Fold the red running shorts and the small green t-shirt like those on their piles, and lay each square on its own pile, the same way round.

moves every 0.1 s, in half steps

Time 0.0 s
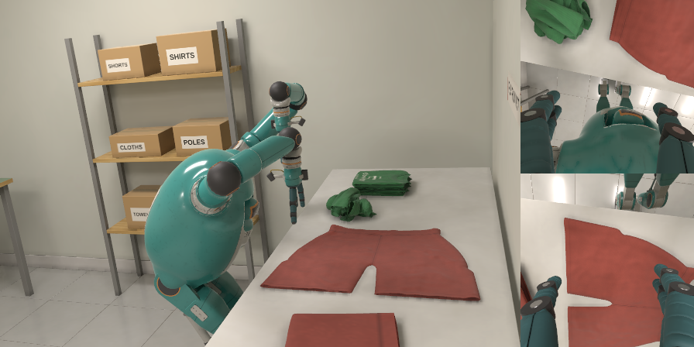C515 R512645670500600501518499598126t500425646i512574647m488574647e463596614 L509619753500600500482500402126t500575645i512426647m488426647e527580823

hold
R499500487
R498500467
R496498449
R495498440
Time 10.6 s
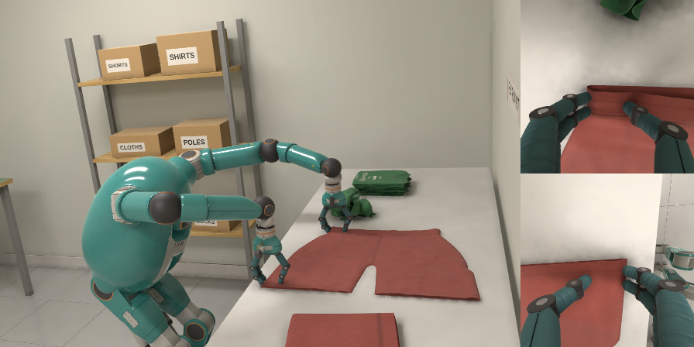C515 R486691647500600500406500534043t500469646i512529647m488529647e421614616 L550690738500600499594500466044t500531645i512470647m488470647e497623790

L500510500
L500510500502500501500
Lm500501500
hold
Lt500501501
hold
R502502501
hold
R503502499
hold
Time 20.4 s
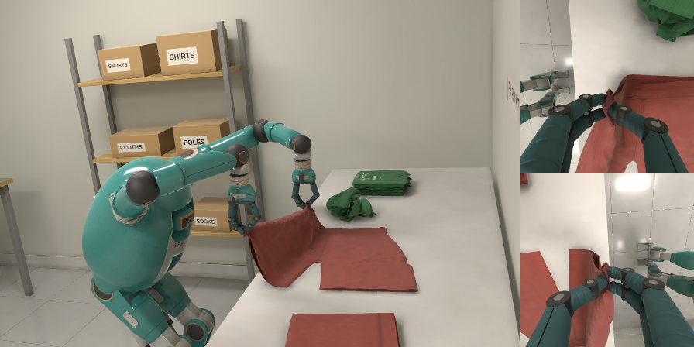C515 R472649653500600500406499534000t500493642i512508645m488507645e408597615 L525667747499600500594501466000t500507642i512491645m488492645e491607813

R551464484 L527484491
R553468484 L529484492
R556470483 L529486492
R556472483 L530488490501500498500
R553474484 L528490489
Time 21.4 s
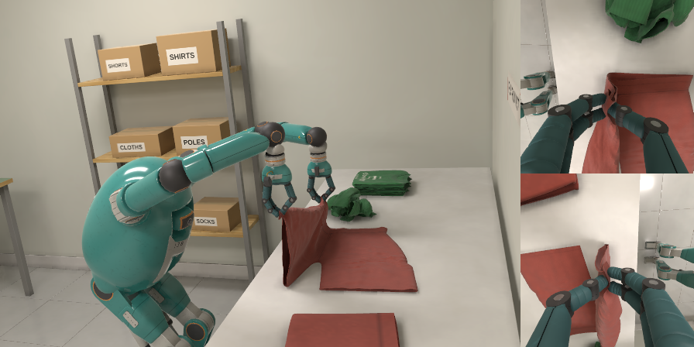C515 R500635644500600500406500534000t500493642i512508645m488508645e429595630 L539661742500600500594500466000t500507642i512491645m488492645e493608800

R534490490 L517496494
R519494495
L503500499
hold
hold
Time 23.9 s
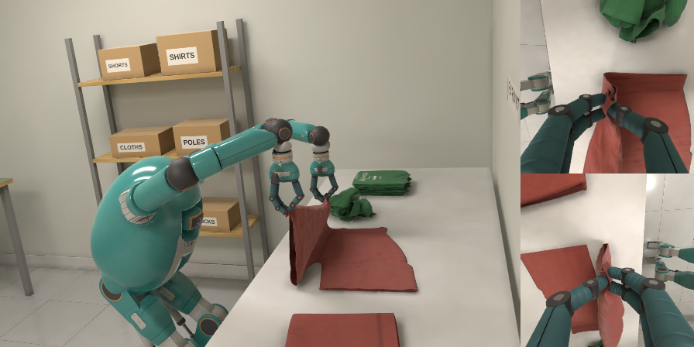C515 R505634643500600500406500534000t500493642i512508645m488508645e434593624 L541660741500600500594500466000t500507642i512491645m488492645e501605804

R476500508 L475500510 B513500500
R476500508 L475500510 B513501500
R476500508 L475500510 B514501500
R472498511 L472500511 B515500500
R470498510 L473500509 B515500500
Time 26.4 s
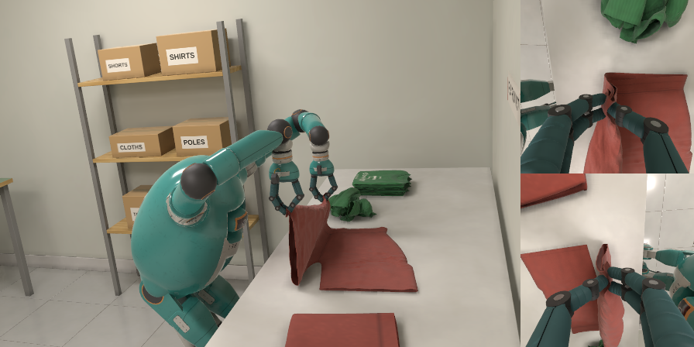C515 R504634643500600500406500534000t500493642i512508645m488508645e449591596 L541660741500600500594500466000t500507642i512491645m488492645e531602815

R473500509 L472500511e489492513 B516500500
R473500509 L470500510 B515500500
R473500509 L471500508 B514500500
R473500509 L473500509 B514500500
R475500510 L475500510 B513500500
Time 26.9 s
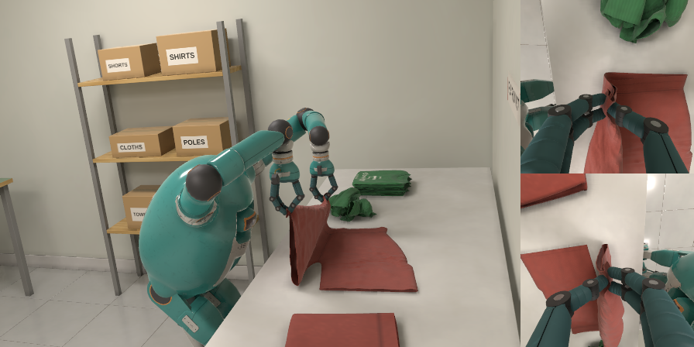C515 R505634643500600500406500534000t500493642i512508645m488508645e452592592 L541660741500600500594500466000t500507642i512491645m488492645e536600815

R476500508 L477500508 B513500500
R476498508 L477500508 B512501500
R478500507 L477498508 B511501500
R480500507 L479500509 B511500500
R480500507 L480500507 B510500500
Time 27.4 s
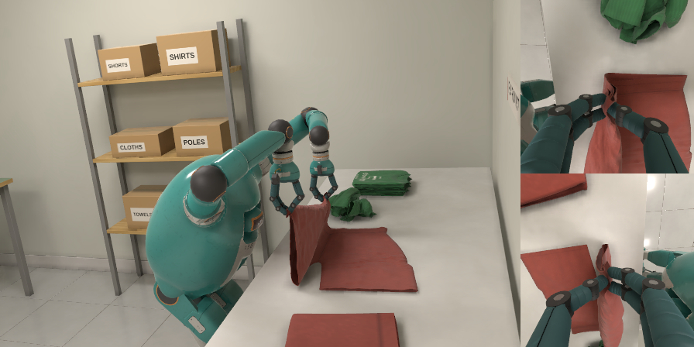C515 R505634643500600500406500534000t500493642i512508645m488508645e455592589 L541660741500600500594500466000t500507642i512491645m488492645e541600816

R483500504 L483500504 B509500500
R485500505 L484500507 B509500500
R485498505 L484500507 B508500500
R488500504 L488500504 B507500500
R488500504 L488498504 B506500500
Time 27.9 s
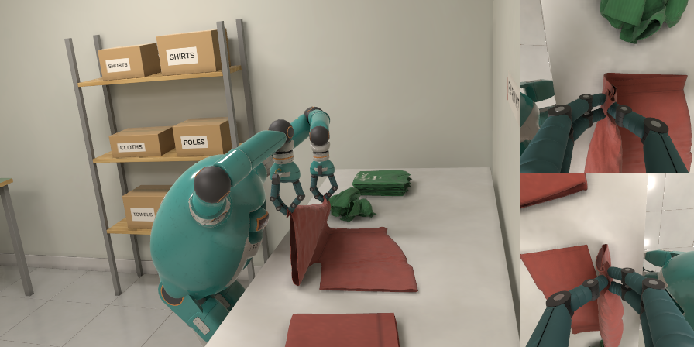C515 R505634643500600500406500534000t500493642i512508645m488508645e458592587 L541661741500600500594500466000t500507642i512491645m488492645e544600816

R488498504 L490498505 B505500500
R492498503 L492500503 B505500500
R495500502 L493500502 B504500500
R496500500 L496500500 B503500500
R496500500
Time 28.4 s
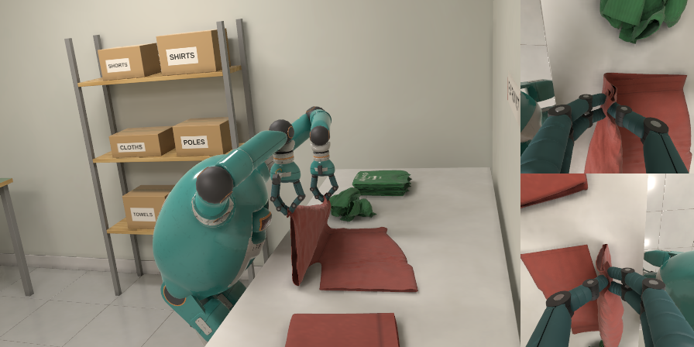C515 R505634643500600501406499534000t500493642i512508645m488508645e459592586 L542660741500600500594500466000t500507642i512491645m488492645e545600815

L497500501
R497500501 L497500501
hold
hold
hold
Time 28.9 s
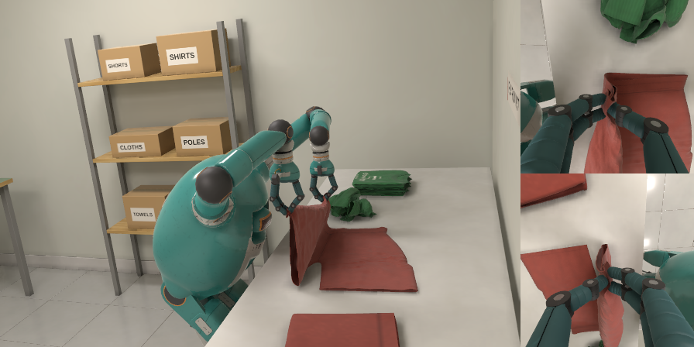C515 R505634643500600501406499534000t500493642i512508645m488508645e459592586 L541660741500600500594500466000t500507642i512491645m488492645e545600815

hold
hold
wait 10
R514502497 L507502498
R527506491 L515502495
R537508487 L517504494501500503500
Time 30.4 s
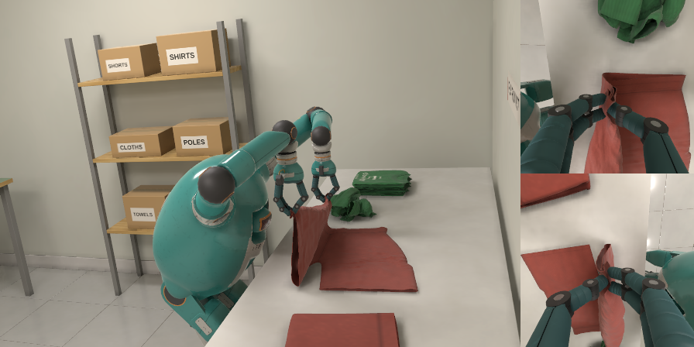C515 R508635642500600501406499534000t500493642i512508645m488508645e460592586 L543661740500600501594500466000t500507642i512491645m488492645e546600815

R540510486 L520504493
R542510486499500502500 L522506493
R544512485501500503500 L523506492499500502500
R549514485 L524506492501500503500
R550516483 L525508490501500503500
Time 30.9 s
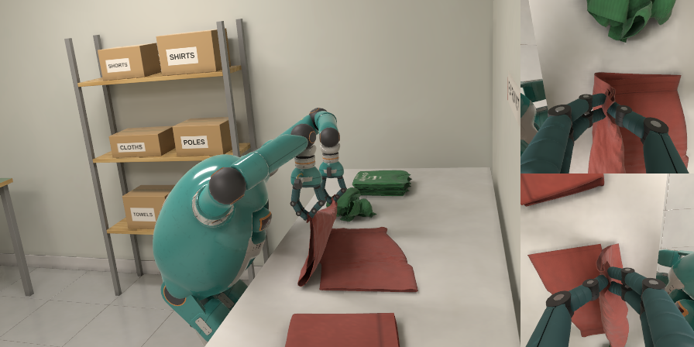C515 R521638638498600501406498534000t500493642i512508645m488508645e467594587 L549662738497600501594503466000t500507642i512491645m488492645e548602812

R551516484500500500500 L525508490
R551518484e529502509 L527508491501500503500
R553520484499500502500e529502509 L529510492
R554522482e532504510 L527512491501500503500
R554524482 L527512491
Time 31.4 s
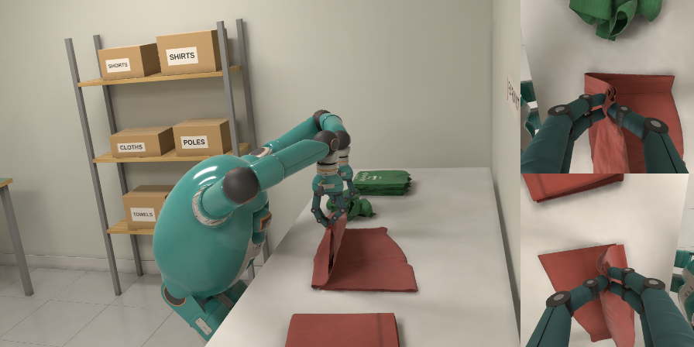C515 R535644633497600501406496534000t500493642i512508645m488508645e475595589 L556665736495600502594506466000t500507642i512491645m488492645e552603809

R551526484502500501500 L528512489499500502500
R549528485 L527514491501500503500
R549528485 L525514490501500503500
R548530487499500502500 L524514492500500504500
R546532488500498504500 L524514494500500504500t500481489
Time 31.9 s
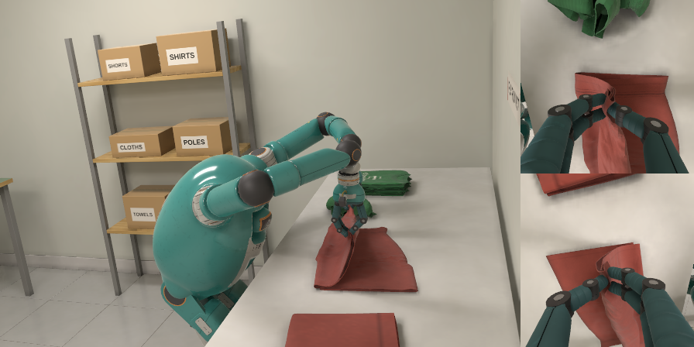C515 R548651629494600502406494534000t500493642i512508645m488508645e485599592 L563669733491600503594509466000t500507642i512491645m488492645e555605805

R543532489502500505500 L522516493502500505500
R541534488503500503500 L523516492502500505500
R539536487502500505500 L523518492502500505500e512506481
R539536489 L520518493502500505500e510502480
R536538490500500504500 L519516495502500505500
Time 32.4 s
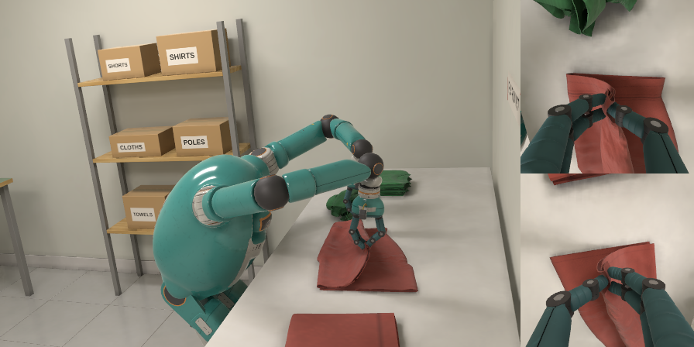C515 R559661625490599504407489534000t500493642i512508645m488508645e494604596 L569674731486599505593515466000t500507642i512491645m488492645e558607800

R533538492502500505500e531516519 L517518494502500505500m500516492
R531538491502500505500 L517518496502500507500
R529538492501500503500 L515518495502500505500
R526538493501500503500 L515518495502500505500
R524536494500500504500 L513518494502500505500
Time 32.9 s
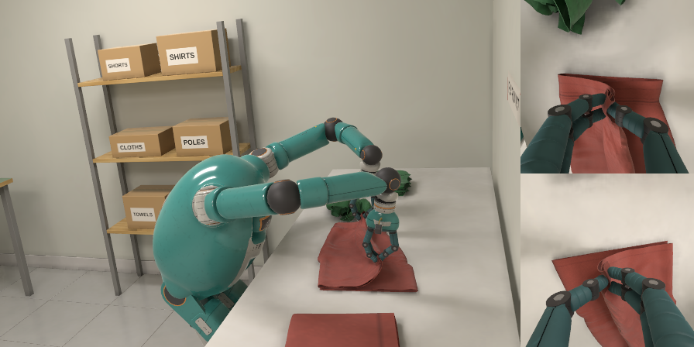C515 R567671623485599506407484533000t500493642i512508645m488508645e502610600 L573678730480598507592521467000t500507642i512491645m488492645e560610796

R520534493500500504500 L512516496500500504500
R517534494501500503500 L511516498501500503500
R517530496501500503500 L510516497501500503500
R514530497501500503500 L508514497501500503500
R511526498501500503500 L507512498501500503500
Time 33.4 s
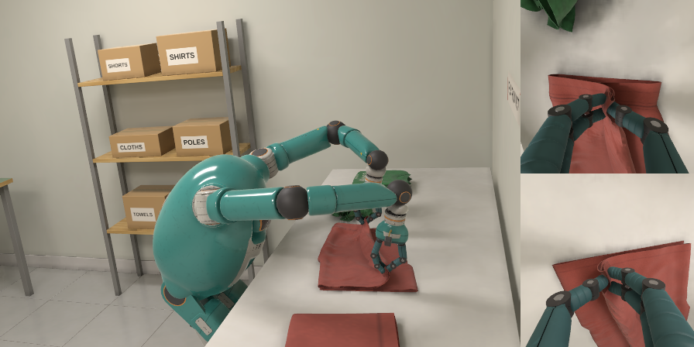C515 R571680622482598507408481533000t500493642i512508645m488508645e508615604 L576682729477597508591524467000t500507642i512491645m488492645e562613793

R510522497501500503500 L505510498501500503500
R506514500 L503506499501500503500
L502502501
R500500500
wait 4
R498498499 L500500500
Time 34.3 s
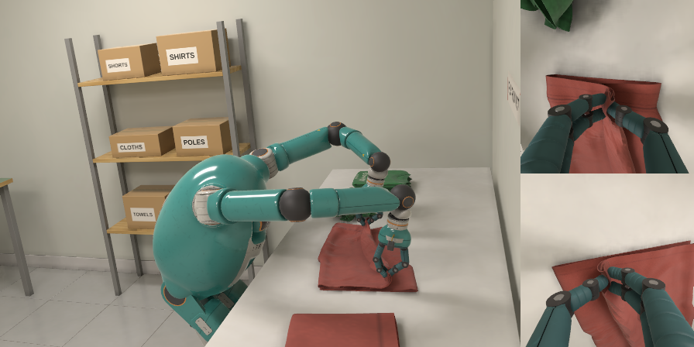C515 R572682622481598507408480533000t500493642i512508645m488508645e510618606 L576684729476597509591526467000t500507642i512491645m488492645e563614792

hold
hold
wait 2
R506506500 L504504500
R511512498 L507508498
R514518497 L511512498
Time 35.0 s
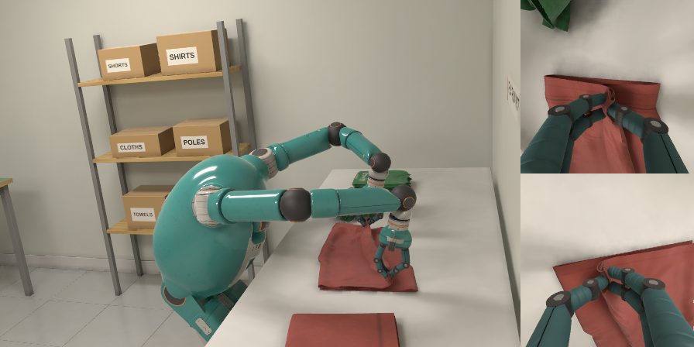C515 R573683622481598507408480533000t500493642i512508645m488508645e511618607 L577684729476597509591526467000t500507642i512491645m488492645e563614791

R515520495 L512512496
R514520497 L512510496
R511516498 L510508497
R507510498t500511494i500491495m500491495 L505506498t500489494i500509495m500509496
Rt500495501i500505500m500505500 Lt500505501i500496500m500495501
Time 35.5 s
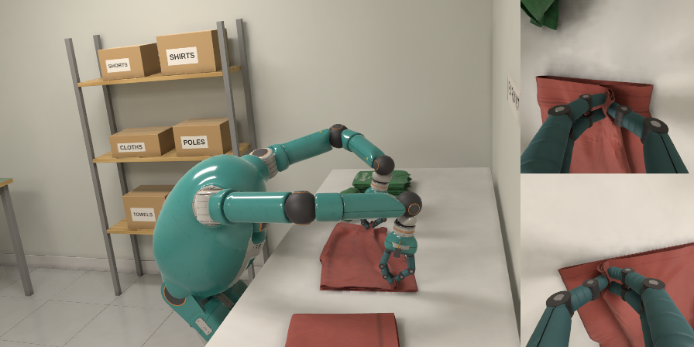C515 R576688621481598507408480533000t500493642i512508645m488508645e513622610 L579687728476597509591526467000t500507642i512491645m488492645e564616789

Rt500483503i500515501m500515502 L500500500t500517503i500486502m500485502
Rt500481504i500516502m500517502 Lt500519503i500485502m500483502
Rt500484503 Lt500517502i500487501
Rt500494501i500506501m500506501 Lt500507501i500494500m500494500
Lt500501500i500499500
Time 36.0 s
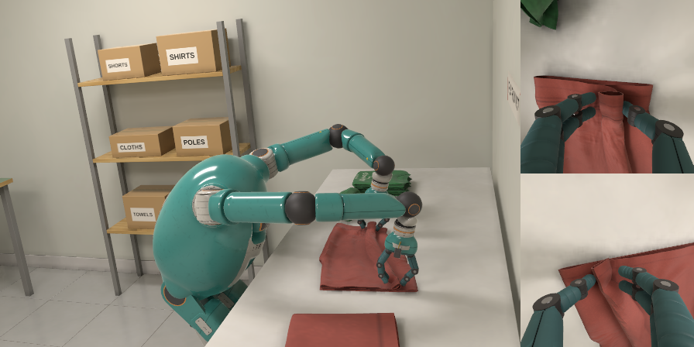C515 R576688621481598507408480533033t500474646i512524647m488524647e513622610 L580687728476597509591526467034t500527645i512475646m488476647e564616789

hold
hold
R500502500498500493500 L497502501495500490500
R499506502495500485500 L497506501493500480500
R499506504492500482500 L497506501492500477500
R499506504493500480500 L496504500492500477500
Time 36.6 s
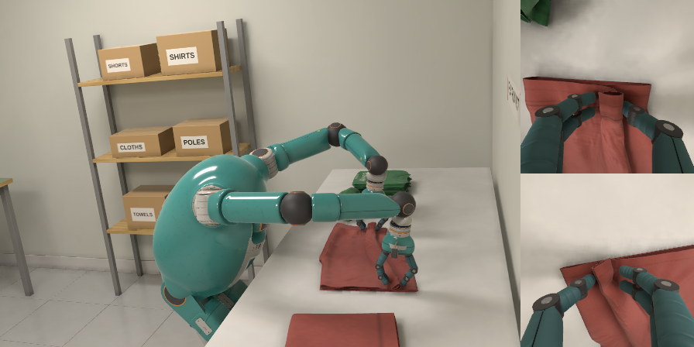C515 R576689621489599504406489533033t500474646i512524647m488524647e510620605 L579688728487599505593514466033t500526645i512476647m488475646e562615794

R500504500495500481500 L498502499492500477500
R501500498494502483500 L500502500491500479500
R505498498495502485500 L503500499494500483500
R511498500497500486500 L508498497495500485500
R517498496496500488500 L515498495494500487500
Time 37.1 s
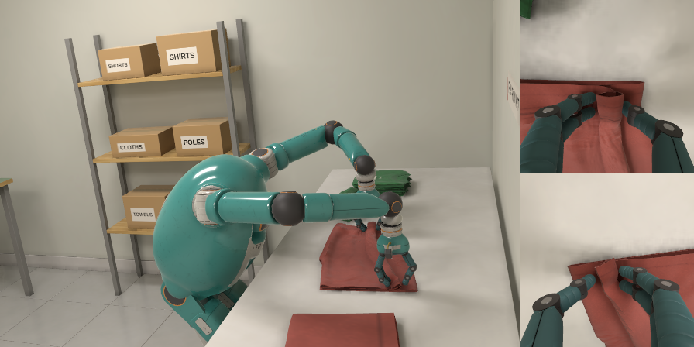C515 R578689621505600499406505534033t500474646i512524647m488524647e504618600 L580688727505600498594495466033t500525645i512476647m488475646e560613799

R522496493494500487500 L520498493496500488500m500501500
R524496492494500487500 L523496492496500488500
R527498491496500488500e501496503 L525496490496500488500
R527498491496500488500e503494503 L524498492494500487500e499492497
R524498494496500488500 L523498492495500490500e500492496
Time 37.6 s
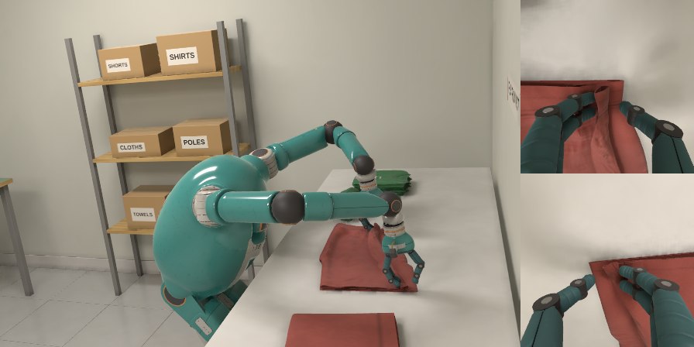C515 R584688619516598494407517534033t500474646i512525647m488524647e504617600 L587688725516598494593483467032t500525645i512476647m488476646e560613799

R524498494i500499500 L523498492497500492500
R522502493 L523502492
R524500494i500499499 L524500492
R523502492m500499499 L524500492
R522500493 L523500492
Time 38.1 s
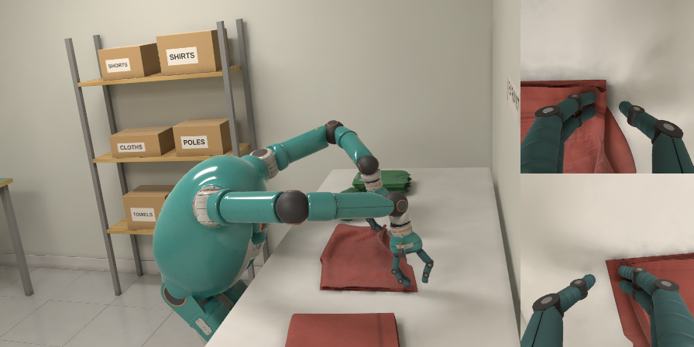C515 R591688617519598493408520533032t500474646i512524646m488524647e508619603 L593687723520598493592479467032t500525645i512476647m488476646e561613797

R522500493 L523500492
R521500495 L522500493
R521500495m500501500 L520498493
R519498496 L518496492
R517492496 L517492494
